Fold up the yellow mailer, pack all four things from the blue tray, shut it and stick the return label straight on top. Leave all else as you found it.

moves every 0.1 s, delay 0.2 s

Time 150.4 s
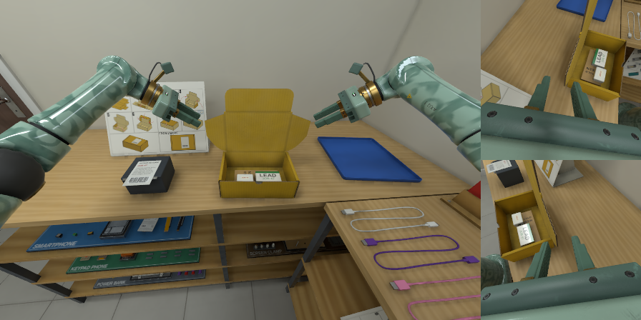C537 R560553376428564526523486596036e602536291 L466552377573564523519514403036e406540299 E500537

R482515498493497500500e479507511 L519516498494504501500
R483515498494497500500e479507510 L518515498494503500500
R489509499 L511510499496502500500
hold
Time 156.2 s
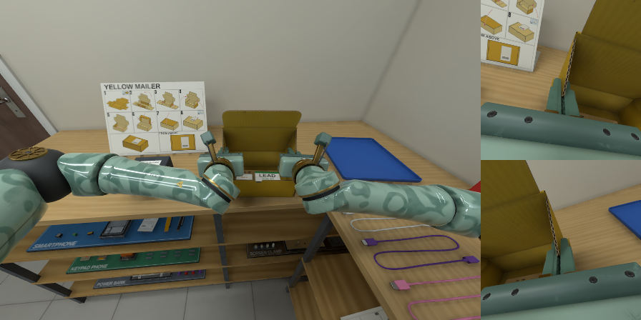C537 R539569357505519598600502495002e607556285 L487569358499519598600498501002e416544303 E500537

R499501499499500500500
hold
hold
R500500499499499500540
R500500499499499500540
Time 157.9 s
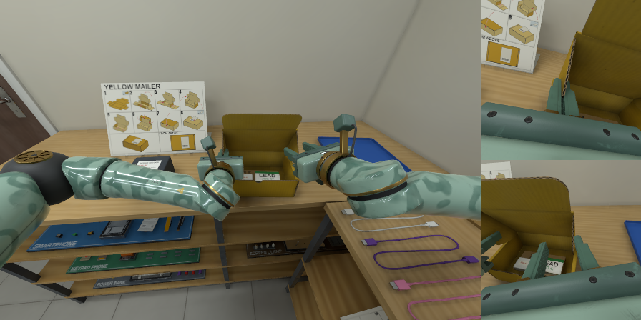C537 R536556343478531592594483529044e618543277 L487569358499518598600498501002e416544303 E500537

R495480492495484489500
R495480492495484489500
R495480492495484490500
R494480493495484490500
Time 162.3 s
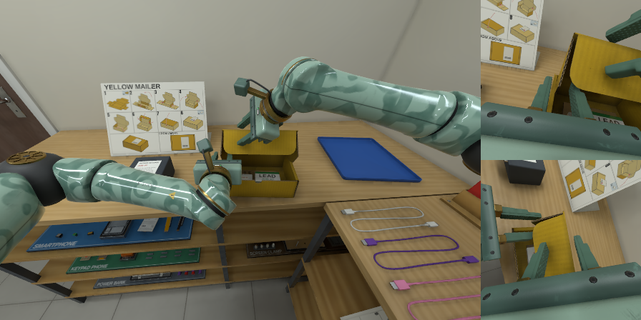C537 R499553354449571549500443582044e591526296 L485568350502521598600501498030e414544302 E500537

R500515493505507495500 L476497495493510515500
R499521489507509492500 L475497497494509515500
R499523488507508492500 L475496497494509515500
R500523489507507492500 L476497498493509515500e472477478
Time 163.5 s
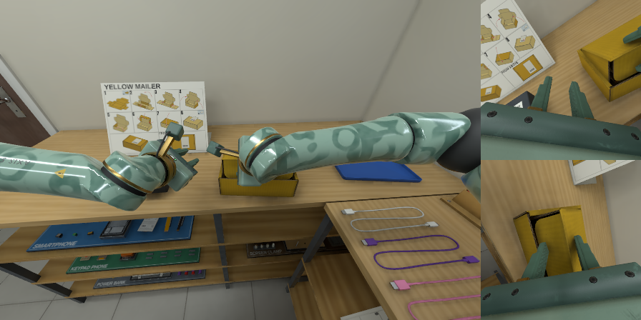C537 R498573345481568571502428569045e581525300 L464564345515544589568560458030e387522284 E500537

R500501499486501498500 L502500502502503508500
R500501497486501499500 L503500501502503508500
R500501495486501500500 L504501501502504509500
R500501495486500501500 L504501501502504509500
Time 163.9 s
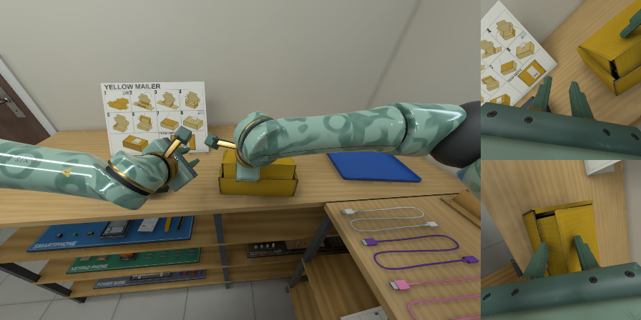C537 R499574345484579559502440580044e579523300 L465564346514543589559568457030e388521285 E500537

R500501495486500501500 L503500502503503508500
R500503495487500500500 L504500502503503508500
R500505495489500500500 L504501501502504508500e507493503
R500505495489500500500 L504500501502504508500e507495503
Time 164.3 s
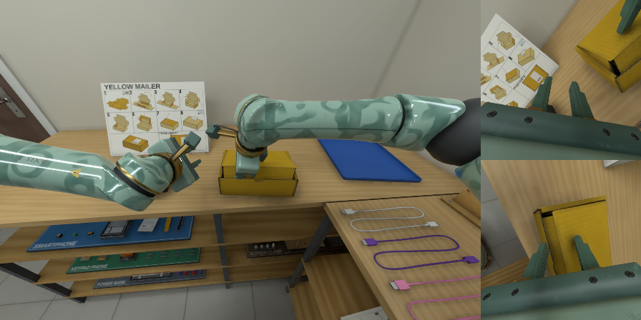C537 R498575342484590541503459591044e577522300 L466565347513542590546578457030e391520287 E500537

R500505495489500500500 L505500502503503508500e506495504
R499507496490500501500 L506500502504504510500e508496505
R500511496492500501500 L507501503504506514500
R500513497494500500500 L508502503505507516500
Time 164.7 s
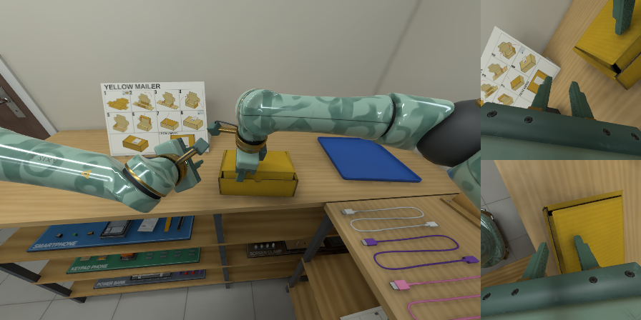C537 R498578341483595526503474596044e576524301 L468566348513539591533585458030e394518289 E500537

R500514499 L509502504505507517500
R500510499 L509501504505507517500
L510500504505507517500
R504492502500500501500 L507501503504506513500
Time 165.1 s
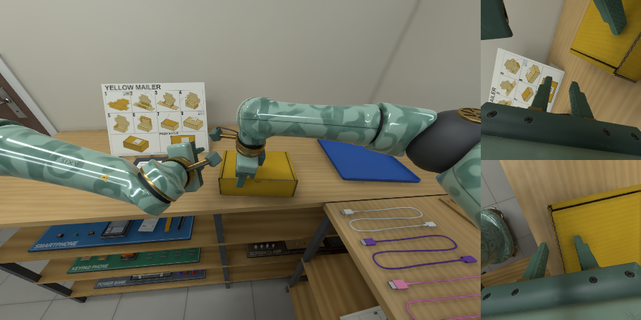C537 R498583341483596521503479598044e575527302 L472567350513537592511592462030e398518291 E500537

R512475507500499503500 L503501501502503506500
R523467513501499505500
R533473519501499507500 L501499498
R540481524501498508500
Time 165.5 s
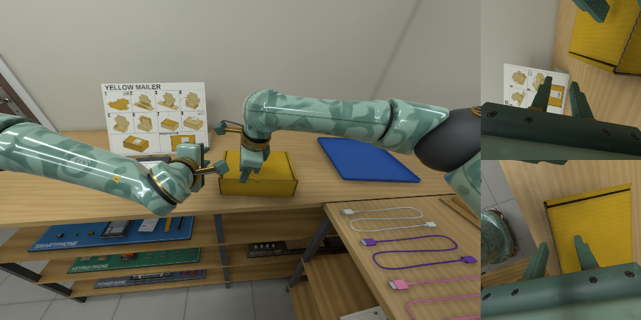C537 R502577343480596521503479598044e577526301 L474567351514534593495594466030e402516293 E500537

R543485526501498509500
R542486524501498509500
R542485524501498509500
R542485525501498508500
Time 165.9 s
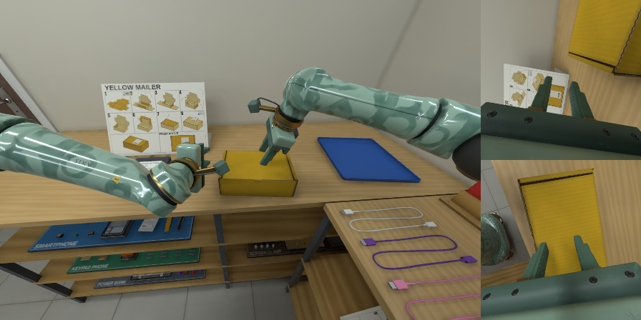C537 R520568354467592522503478597044e594529295 L474567351514534593495594466030e402516293 E500537

R542484525502498508500
R532488519502499507500
R516494509
hold
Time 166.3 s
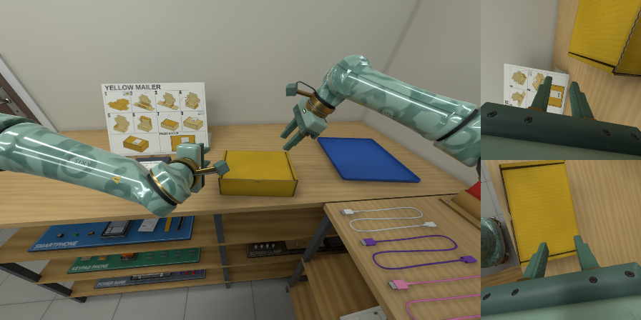C537 R536563363457587522503477597044e599532293 L474567351514534593495594466030e402516293 E500537

R499499499
hold
B497502504
B490509514
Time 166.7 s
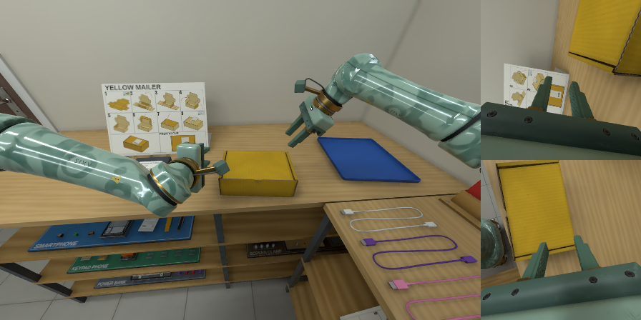C537 R538562364455586523504476597044e601533292 L474567351514534593495594466030e402516293 E500537

B479518529
B469525542
B463529549
B463530549
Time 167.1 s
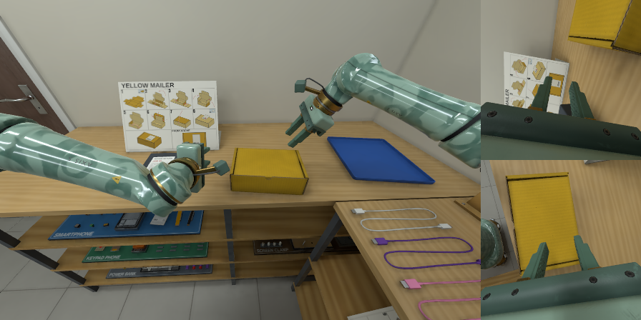C537 R538563364455586523504476597044e603532291 L474568351514535593495594466030e404516296 E500537

B468527543
B476520533
B487511518
hold
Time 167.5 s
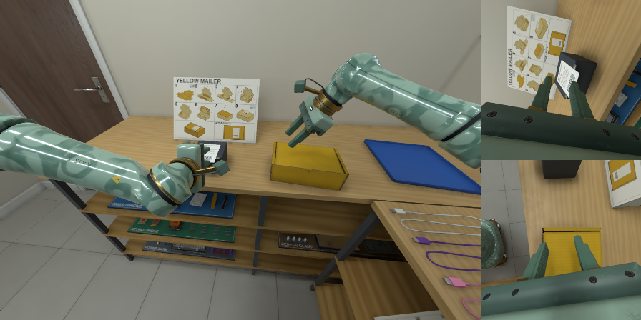C537 R538562364456587523504476597044e603533292 L474567351515534593495594466030e405516296 E500537

hold
hold
hold
hold
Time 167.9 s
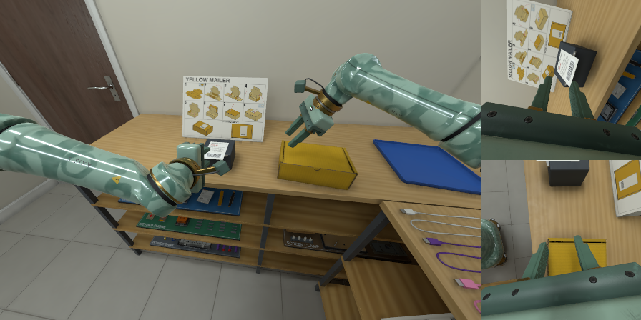C537 R538562364455587523504476597044e600532292 L474568351514535593495594466030e401516293 E500537

hold
L501502501
L500514506
L500527511500499500500
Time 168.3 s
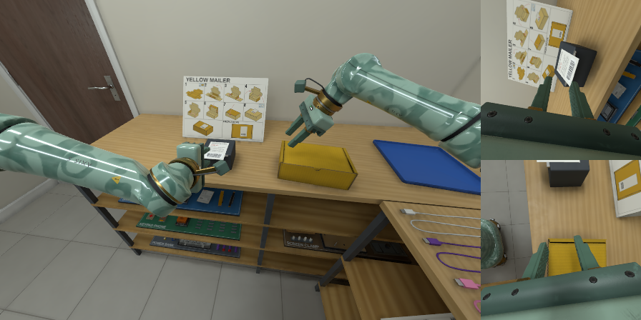C537 R538562364455587523504476597044e600533292 L474568351514534593495594466030e402516293 E500537

L500535515e509523511
L500533514501499500500e511521510
L500520508e507513506
L500507502e502506502
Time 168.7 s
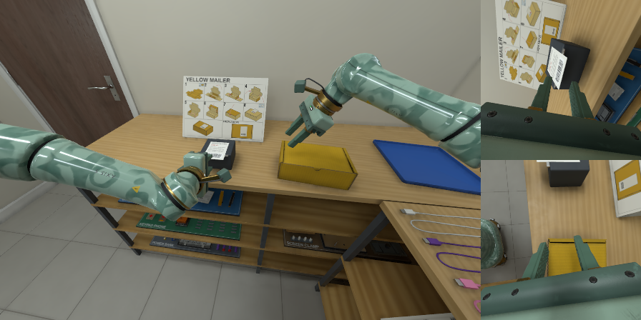C537 R538562364456587523504476597044e601533292 L474579356513534593495594466030e404523296 E500537

hold
hold
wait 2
L501499510
L502499521
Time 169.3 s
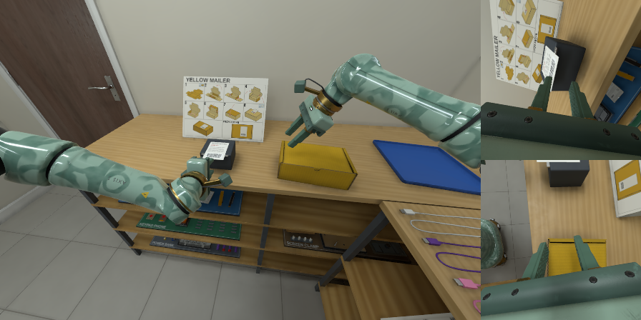C537 R538562364455587523504476597044e601533292 L474583357513534593495594466030e406527298 E500537

L503500526
L503499524
L502498515
hold
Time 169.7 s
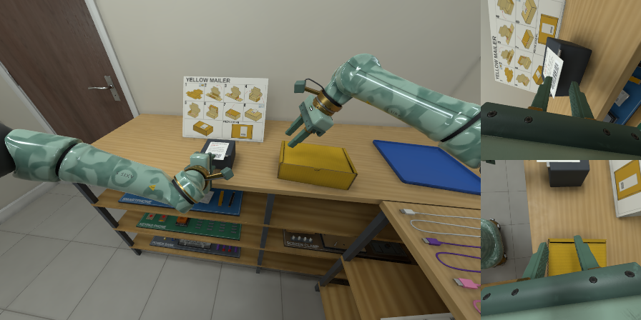C537 R538562364455587523504476597044e600533292 L475583365513534593495594466030e408527299 E500537

hold
hold
hold
hold
R505499503 L500500499500500500470
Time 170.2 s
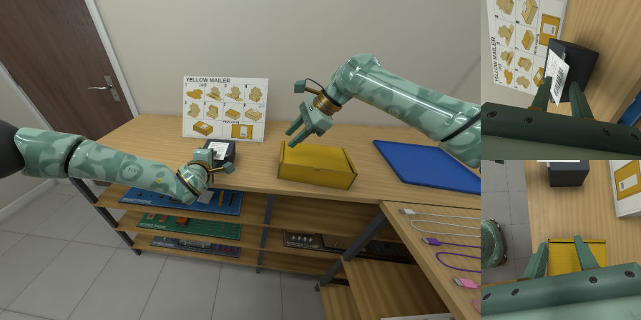C537 R538562364455587523504476597044e601533292 L476583369513534593495594466030e409527299 E500537

R511499506 Le504497501
R514499508
R514500509
R513501509
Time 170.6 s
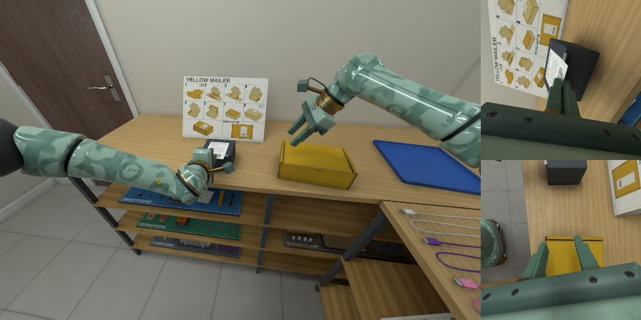C537 R541562366455586523504476597044e600533292 L476582369513533594495594468002e409526299 E500537

R512500509 L500501498
R513499509 L499484494
R513499509 L500465489
R513498507 L508453482499499500500e500468491
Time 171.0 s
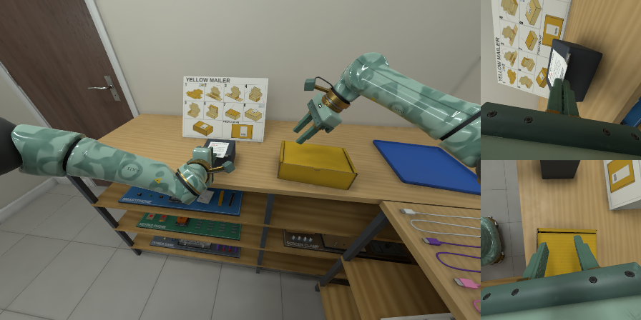C537 R546562370455587523504476597044e600533292 L476580369513532594495595468000e409526299 E500537

R512498506 L519456481500498500500e513470496
R509500505 L534468487502498500500e529478504
L544479492503498500500
L549484494503497500500
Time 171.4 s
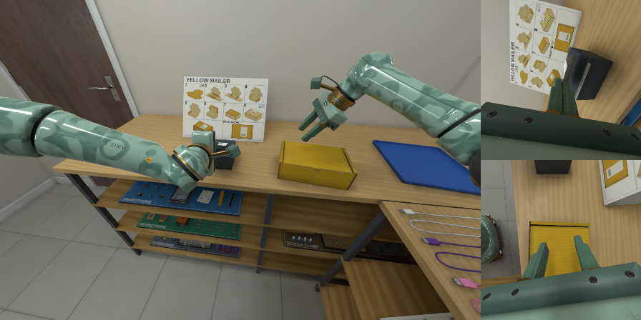C537 R552562373455587523504476597044e598533294 L481564362512533594496594467000e410515297 E500537

L551485493503497500500
L552485494503497500500e555496506
R500500499 L551486495503497500500e554496502
L551486494504497499500e552499498
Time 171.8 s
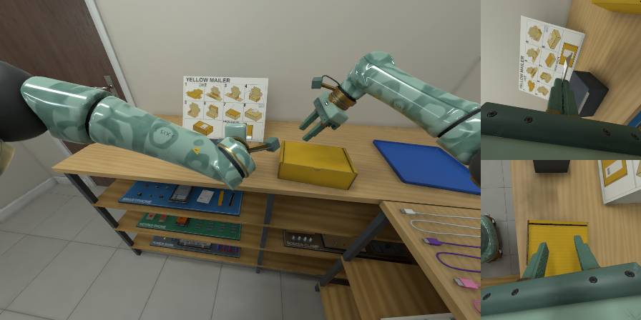C537 R552562373455587523504476597044e598533293 L504556360507528596497596472000e434511300 E500537

L547487494504497499500
L530491496
L510496498
hold
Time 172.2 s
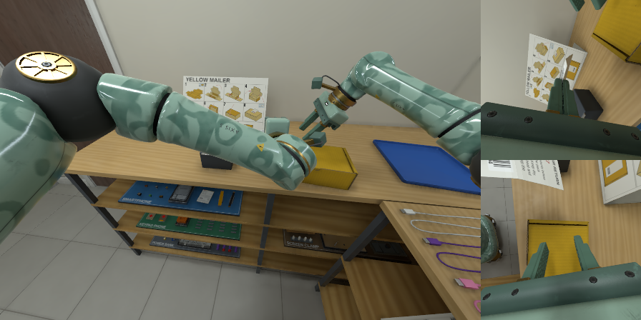C537 R552562373455587523504476597044e598533293 L521551358503524597499597476000e451511299 E500537

hold
hold
hold
B501500498
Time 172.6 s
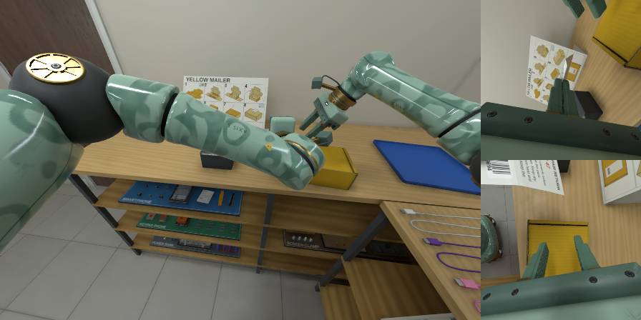C537 R552562373455587523504476597044e598533293 L522551358503524597499597476000e453511299 E500537

B504499493
B508499484
B512498476
L501500500 B515498470
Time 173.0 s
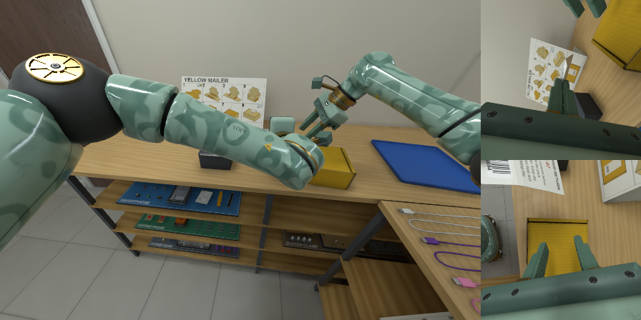C537 R552562373456587523504476597044e598533294 L522551358504524597499597476000e453512299 E500537

B517497466
B518497463
B517497464
B516497466
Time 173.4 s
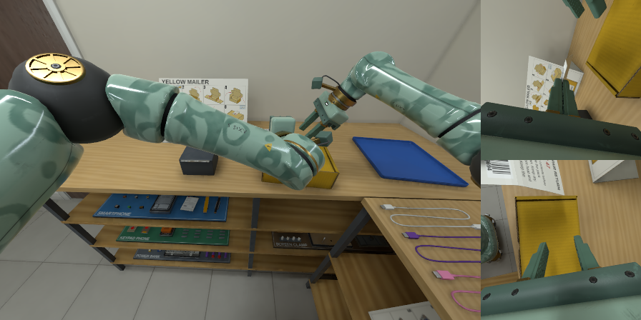C537 R552562373456587523504476597044e598533293 L522551358504524597499597476000e453512299 E500537

B515498470
B512498477
B508499485
B503499493
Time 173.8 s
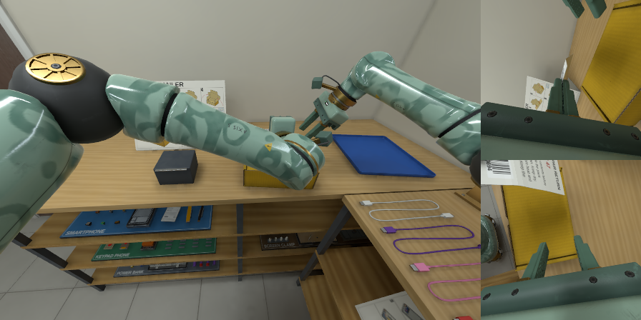C537 R552562373455586523504476597044e597533294 L522551358504524597499597476000e452511298 E500537

hold
hold
hold
hold
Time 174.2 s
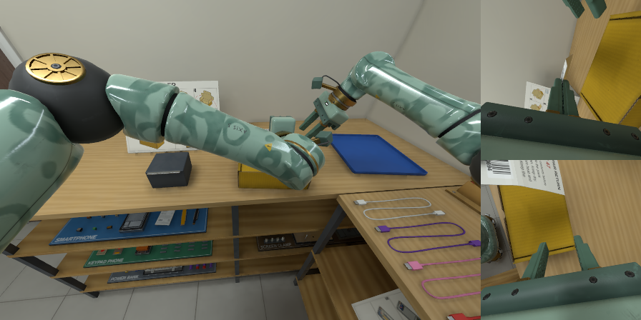C537 R552562373455587523504476597044e598533294 L522551358504524597499597476000e453512299 E500537

R500499499500500500460 L504512499
R498499499500500500460 L508523499
R487502501500500500460 L510530499500499500500
R475504503 L509529499
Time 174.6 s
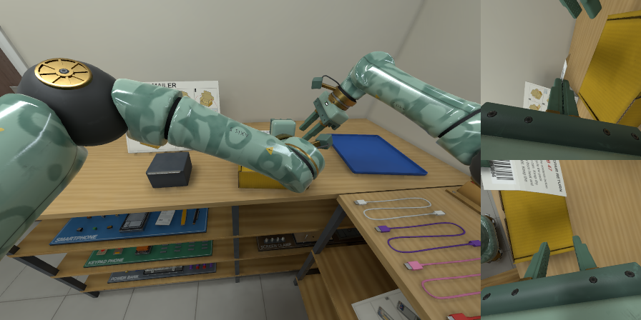C537 R552562373455587523504476597009e598533294 L524556358504524597499597476000e455515300 E500537

R468505503 L508529498500499500500
R468505502 L508528499
R469506502 L506522498
R470507503 L502515497
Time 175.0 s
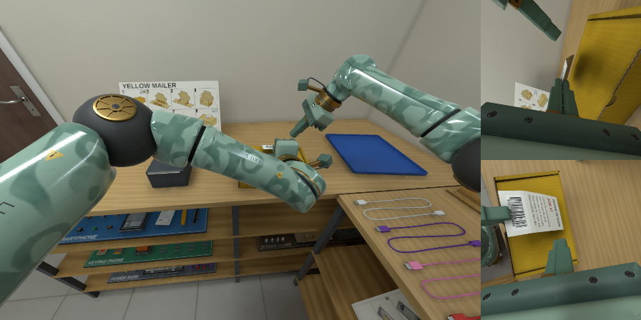C537 R542564374456587523504476597000e594533296 L527567357502524597500597476000e460521300 E500537

R473512502 L500511497e500512502
R478519501500499500500 L500510497e498515503
R488526501 L500511497
R495528500 L500510497
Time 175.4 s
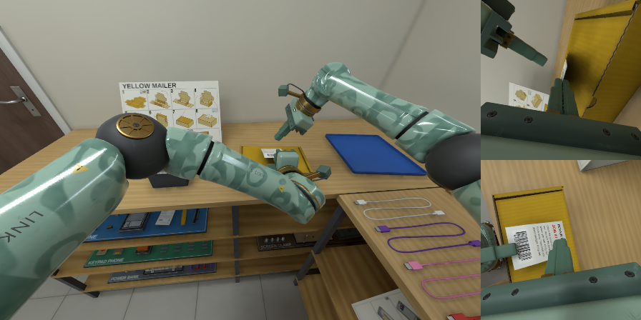C537 R529570376456587522503476597000e586536300 L528574357502524597500597476000e462529301 E500537

R500522500 L500506498
R500514499
R500509499
R500507499
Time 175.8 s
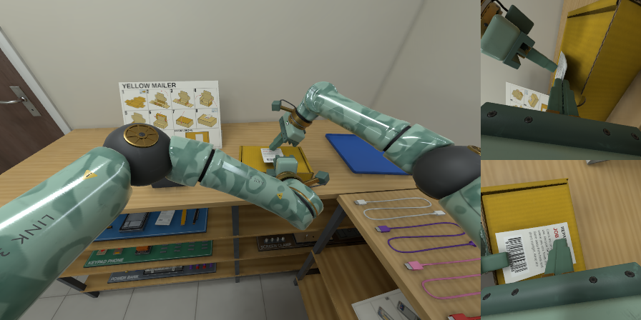C537 R528579376455587522503476597000e585541300 L528577356502524597499597476000e462532301 E500537

R500505500
hold
hold
L500499499500500500514
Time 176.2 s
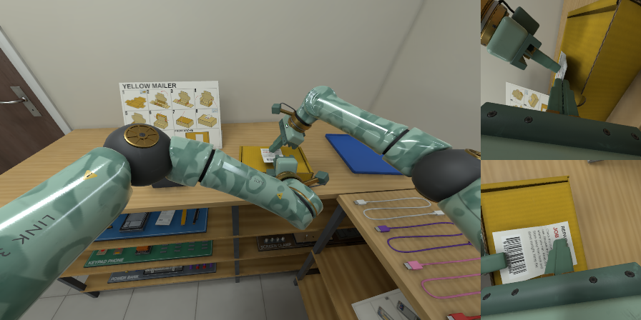C537 R528580376455586523503476597000e586542300 L528577356502524597499597476000e462532302 E500537

hold
hold
hold
L500499496
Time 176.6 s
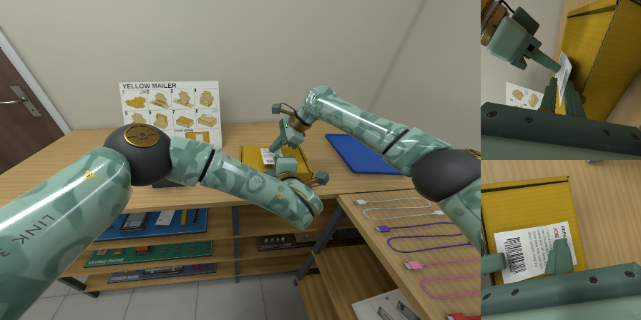C537 R528580376455586523503476597000e586542300 L528577356502524597499597476014e462532302 E500537

L499497488
L499495482
L499495480
R500502497 L492494485497503501500
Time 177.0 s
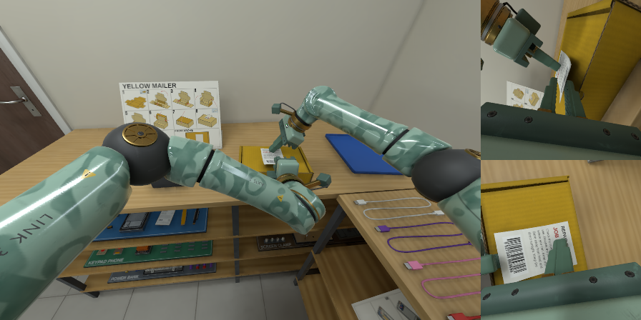C537 R528580376455586523503476597000e586542300 L528576351502524597499597476014e462531302 E500537

R500497492e508494497 L479490492493509502500
R499494483 L467487496489513503500
R499494472 L463485496488515504500e438467500
R500500473 L463485495488515504500
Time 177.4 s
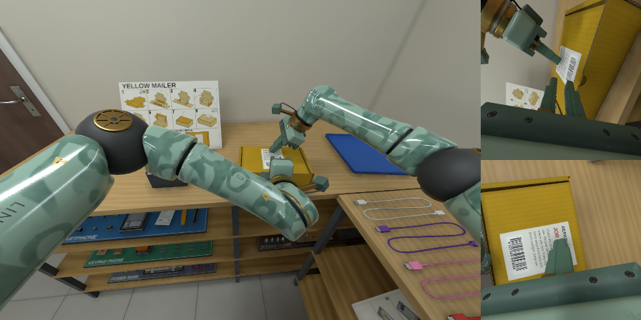C537 R528580374455587523503476597000e587541299 L522573347510531595495595470014e455527303 E500537

R501507485 L463486495488515504500
R499509496 L463486496487515504500
L462486496487515504500
R499500497 L463485495488515503500
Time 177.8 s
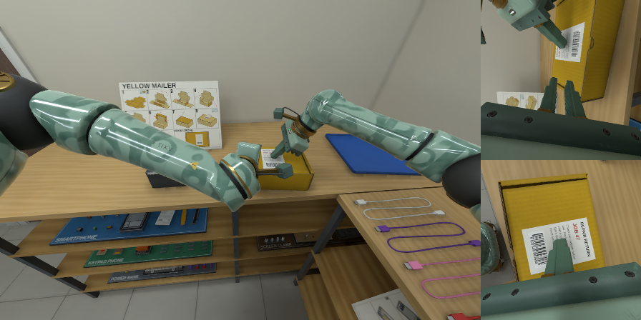C537 R527581366455586523503476597000e595541295 L507567345527548584482588456014e428516302 E500537

R499495492 L463486494488516503500
R499493482 L471488495490513503500e462490475
R500494471 L486492497e483491486
R500501472
